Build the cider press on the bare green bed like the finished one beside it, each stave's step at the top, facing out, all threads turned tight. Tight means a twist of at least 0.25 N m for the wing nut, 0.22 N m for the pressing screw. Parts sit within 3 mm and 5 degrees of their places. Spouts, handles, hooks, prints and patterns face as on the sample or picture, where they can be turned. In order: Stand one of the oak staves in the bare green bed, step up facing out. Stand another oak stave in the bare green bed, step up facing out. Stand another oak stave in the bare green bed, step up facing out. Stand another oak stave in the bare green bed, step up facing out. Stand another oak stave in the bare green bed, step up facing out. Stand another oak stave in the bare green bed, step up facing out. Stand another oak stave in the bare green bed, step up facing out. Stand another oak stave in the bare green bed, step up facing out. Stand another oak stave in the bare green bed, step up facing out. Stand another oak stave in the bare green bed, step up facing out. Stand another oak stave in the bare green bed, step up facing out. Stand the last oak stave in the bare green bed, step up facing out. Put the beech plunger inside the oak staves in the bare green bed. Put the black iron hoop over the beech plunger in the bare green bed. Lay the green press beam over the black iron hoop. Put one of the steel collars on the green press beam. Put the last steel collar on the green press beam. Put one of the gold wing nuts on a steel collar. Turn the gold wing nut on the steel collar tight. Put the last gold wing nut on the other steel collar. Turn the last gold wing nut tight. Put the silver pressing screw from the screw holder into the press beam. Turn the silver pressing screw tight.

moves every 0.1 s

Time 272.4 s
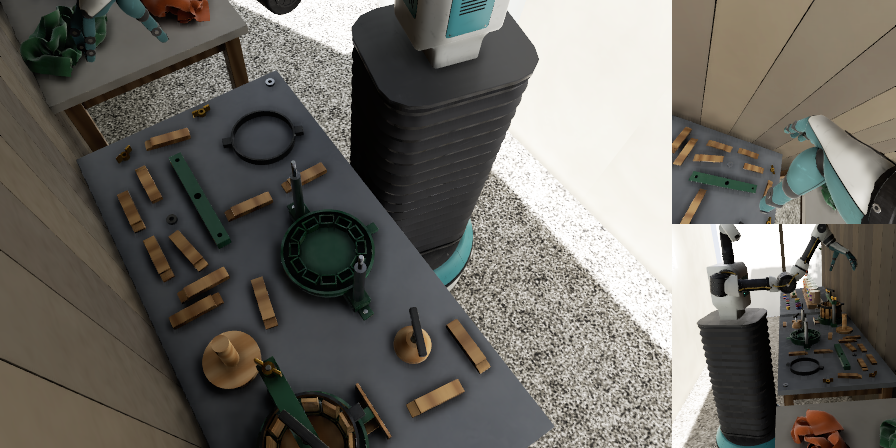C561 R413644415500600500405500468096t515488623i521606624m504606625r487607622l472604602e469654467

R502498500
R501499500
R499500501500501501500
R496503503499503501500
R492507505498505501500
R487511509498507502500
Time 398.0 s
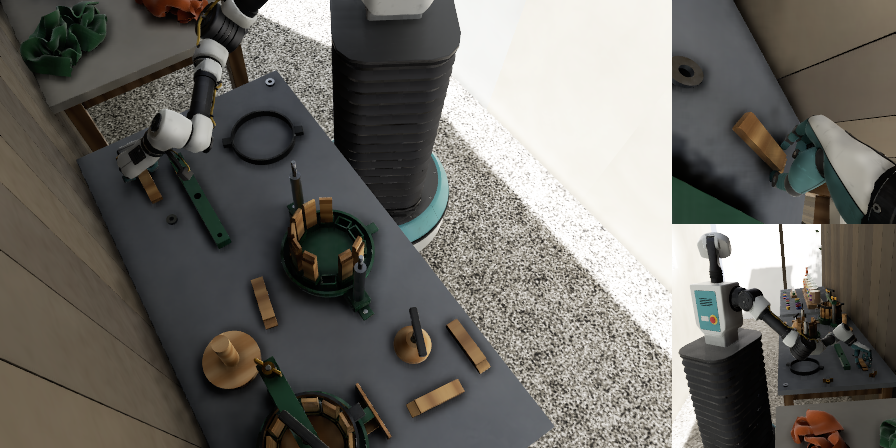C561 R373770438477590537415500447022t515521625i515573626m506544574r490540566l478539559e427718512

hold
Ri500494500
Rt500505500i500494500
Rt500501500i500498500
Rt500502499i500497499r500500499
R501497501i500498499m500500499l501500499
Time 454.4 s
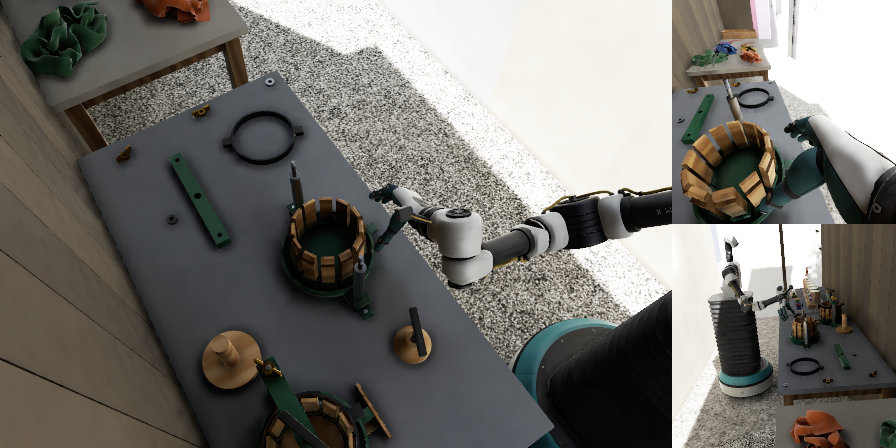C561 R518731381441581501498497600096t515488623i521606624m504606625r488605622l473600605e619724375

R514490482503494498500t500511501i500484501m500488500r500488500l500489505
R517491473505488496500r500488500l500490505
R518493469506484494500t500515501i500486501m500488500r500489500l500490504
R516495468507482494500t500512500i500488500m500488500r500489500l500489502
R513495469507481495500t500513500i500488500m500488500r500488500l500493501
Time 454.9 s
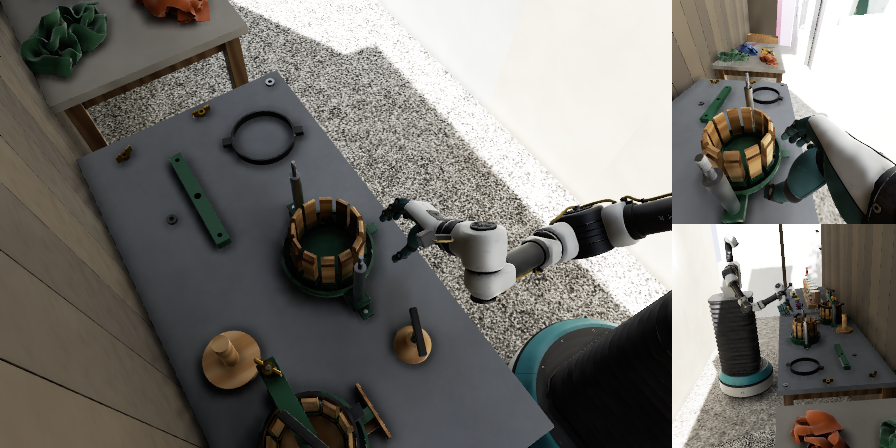C561 R526728369448585497478490597070t515504624i521587626m504591625r488592622l473588609e623728371

R510496470507480496500t500511500i500496500m500488500r500489500l500495500
R508497471507480496500t500505500i500497500m500495500r500495500l500497500
R506498471507480496500t500503500i500498500m500496500r500496500
R505497472506480496500m500499500
R503497473506480497500t500506500i500496500m500498500
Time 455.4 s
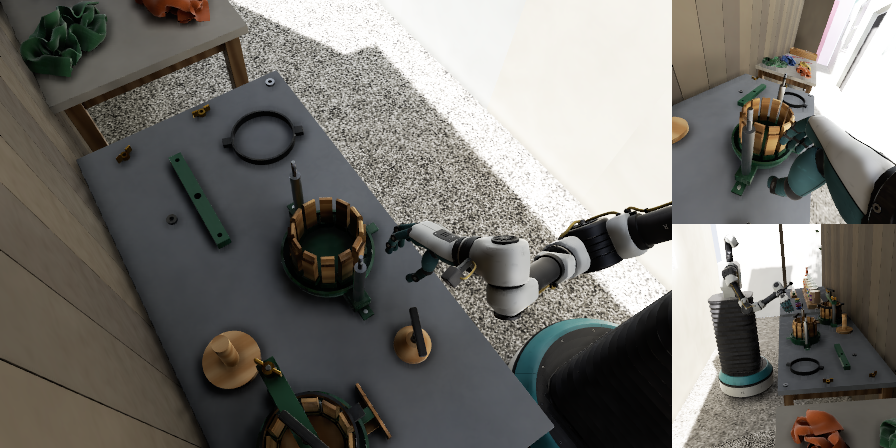C561 R529728356455589492450482584051t515513624i521579625m504580625r488581622l472582609e627732366

R502497473506480497500t500502500i500499500
R500497473507480497500i500501500
R499497473506480497500t500498500
R498497473506480498500i500501500
R497497474506480498500
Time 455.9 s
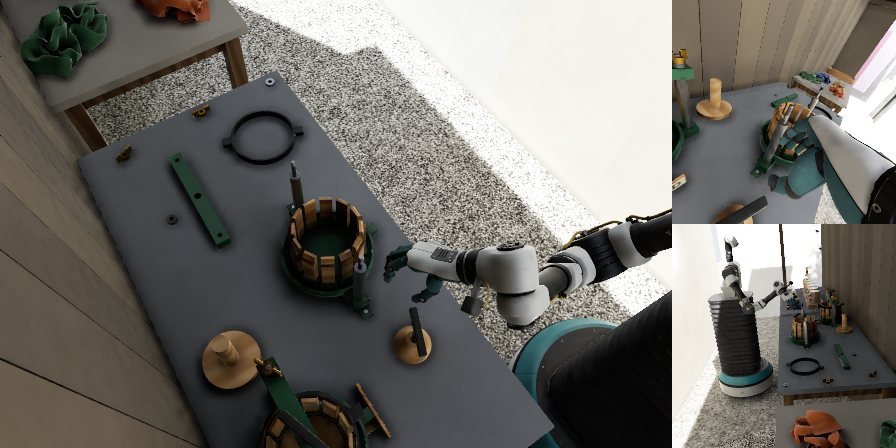C561 R529728342464593488422477558048t515515624i521579625m504579625r488580622l472582609e628733361

R496497474505480498500
R494497474505480498500
R493496474505480498500
R493496475506480498500
R492495475505480497500
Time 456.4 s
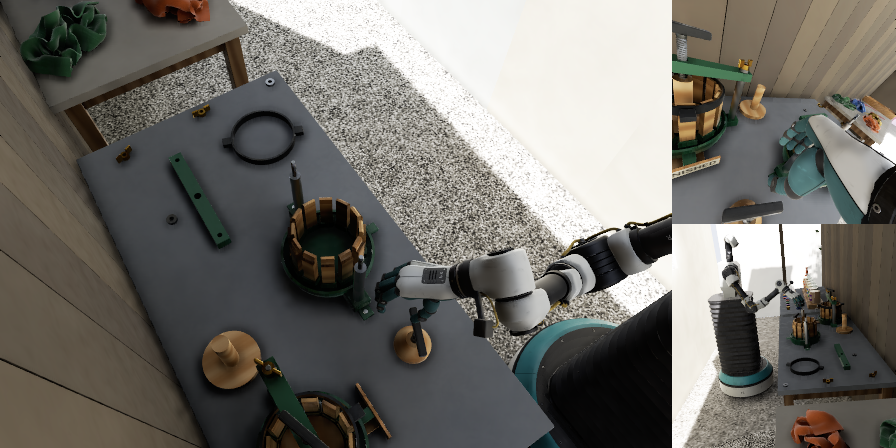C561 R526727330471595486407476530049t515515624i521579625m504579625r488580622l472582609e625731355

R491495474505480497500
R490494474505480497500
R490494475506480498500
R489493476506481498500
R490493477504483498500
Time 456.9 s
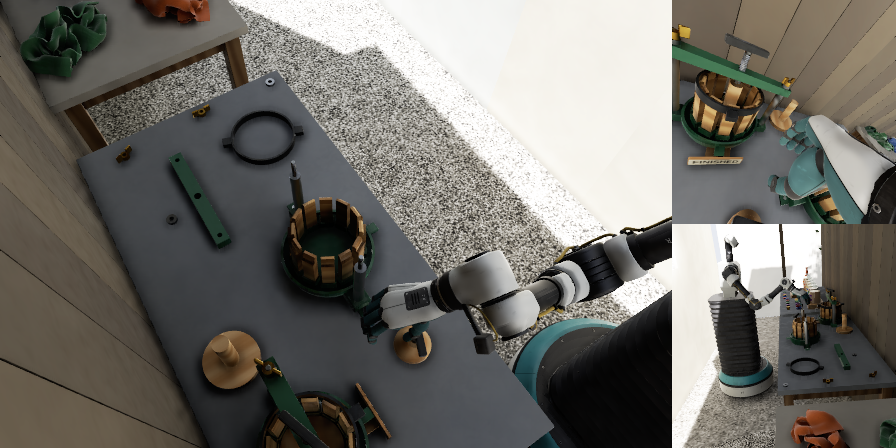C561 R521725317482598488402481492049t515515624i521579625m504579625r488580622l472582609e618725348

R493493480503488498500
R496495486502493499500
hold
R501498498500499500500
hold
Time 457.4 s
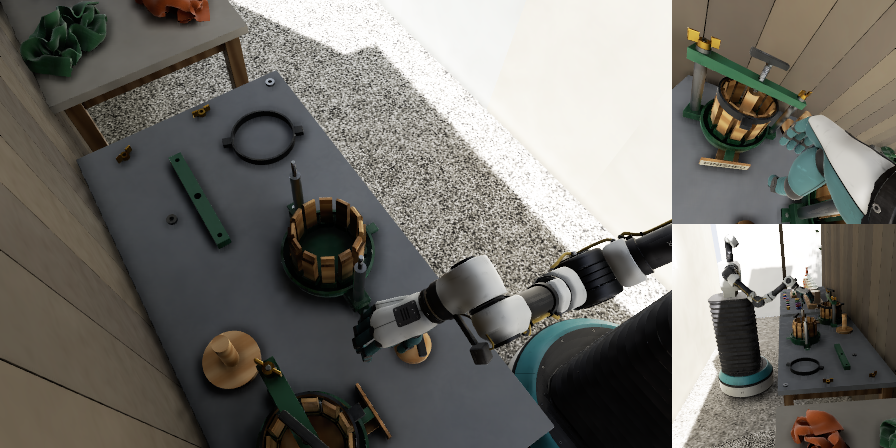C561 R519724311485598489404483479049t515515624i521579625m504579625r488580622l472582609e615721344

hold
hold
B500497501
B501492503
B501485505
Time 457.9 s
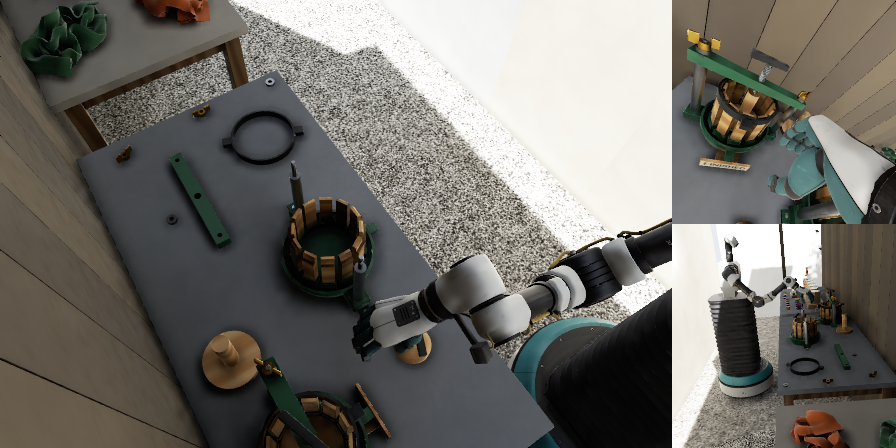C561 R518724311485598489404483479049t515515624i521579625m504579625r488580622l472582609e614721345

B502478507
B502472510
B503467512
B504462514
B504457515
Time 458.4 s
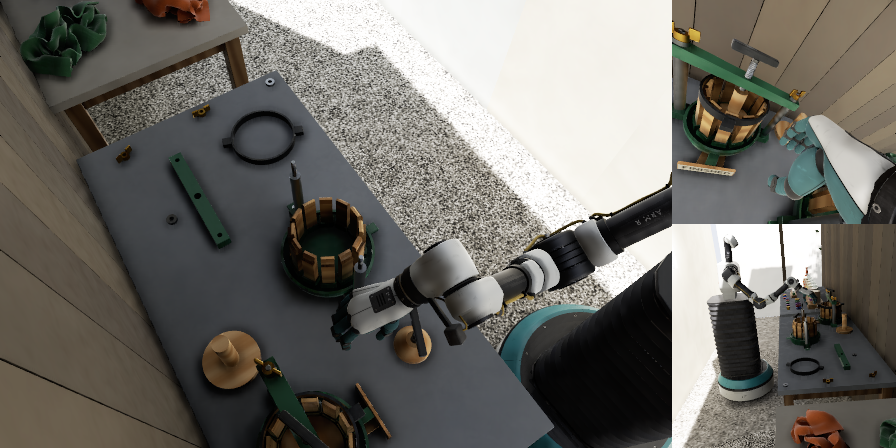C561 R508724317486598488405483475049t515515624i521579625m504579625r488580622l472582609e604721353

B505452517
B505447519
B506444520
B505441521
B506439522
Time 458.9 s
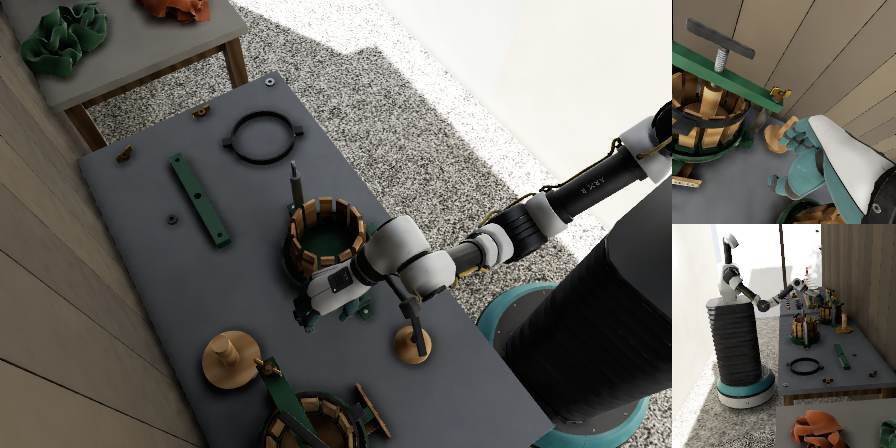C561 R491724326487598487407483469049t515515624i521579625m504579625r488580622l472582609e585721368

B506436523
B507435523
B507434523
B507434524
B506435523
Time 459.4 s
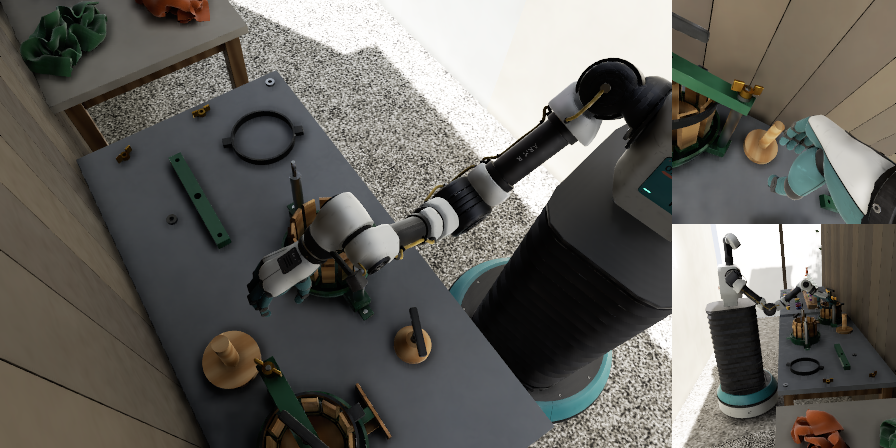C561 R470724334488598486410483461049t515515624i521579625m504579625r488580622l472582609e561721384

B506437522
B506438522
B506442521
B506443520
B505448519
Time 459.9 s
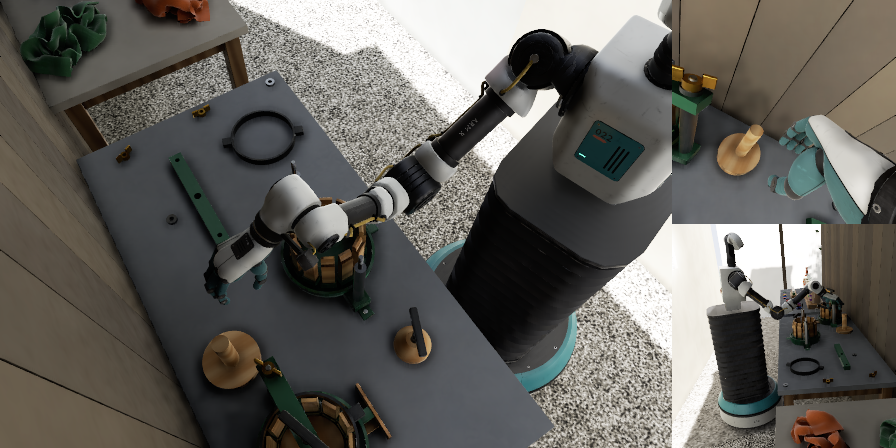C561 R451724341489598485413483454049t515515624i521579625m504579625r488580622l472582609e537721397

B504452517
B504456516
B504461514
B503466512
B502472510
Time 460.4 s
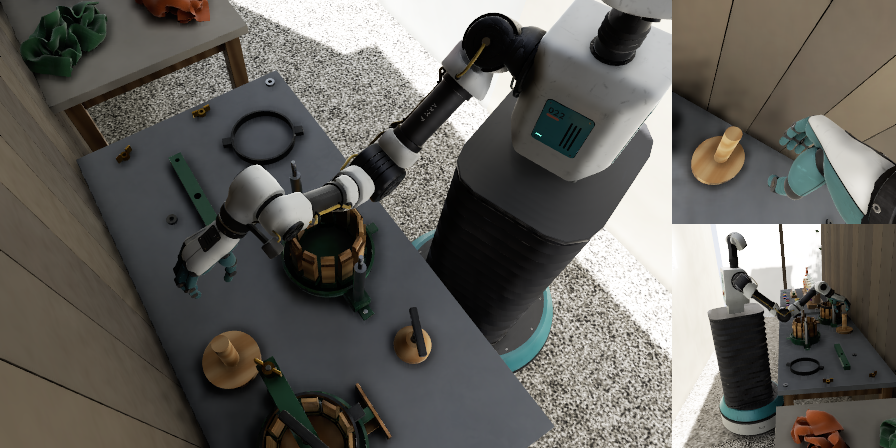C561 R439724344490598485415483450049t515515624i521579625m504579625r488580622l472582609e520721404

B502477508
B502484506
B501491503
hold
hold
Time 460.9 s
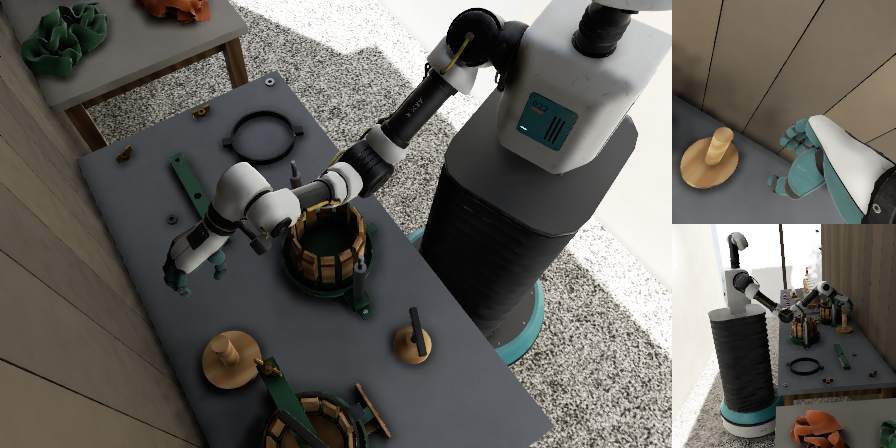C561 R434724344490598484416483449049t515515624i521579625m504579625r488580622l472582609e514721407

hold
hold
hold
R503499494500498500500
R506500485501496499500
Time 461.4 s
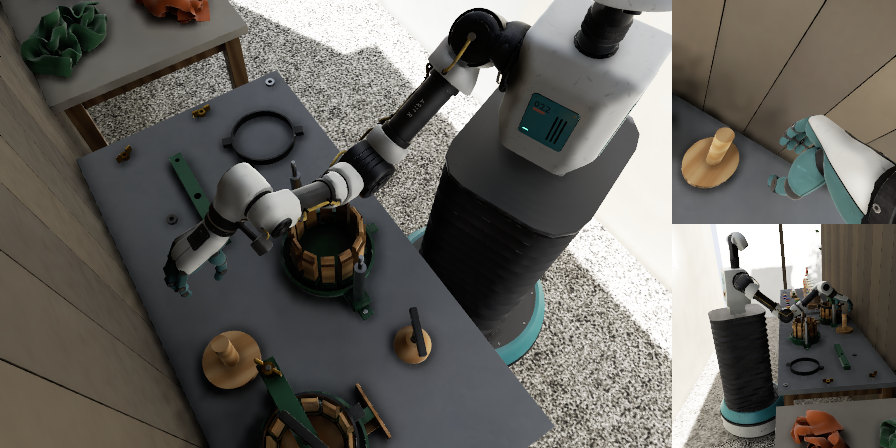C561 R434724344490598484416483448049t515515624i521579625m504579625r488580622l472582609e514721407

R509500476503491498500
R509501472505487498500
R510501470506484498500
R510503470507483497500
R510504470507482497500
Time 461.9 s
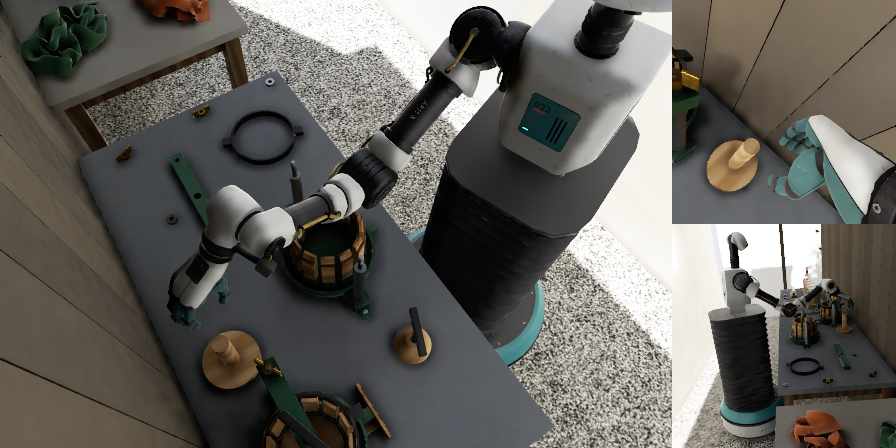C561 R439726330497600492431493428049t515515624i521579625m504579625r488580622l472582609e514714396

R509506471506482498500
R509510474505484499500
R508513479504488500500
R506513487503492500500
R504511493
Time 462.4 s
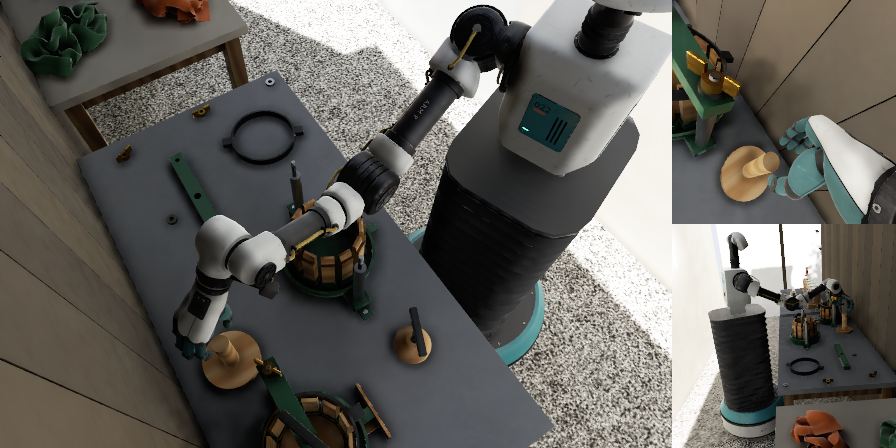C561 R442732320500600499447500415049t515515624i521579625m504579625r488580622l472582609e514705388

R502508498
R501505500500500500500
hold
R501499500
hold
R502498500
hold
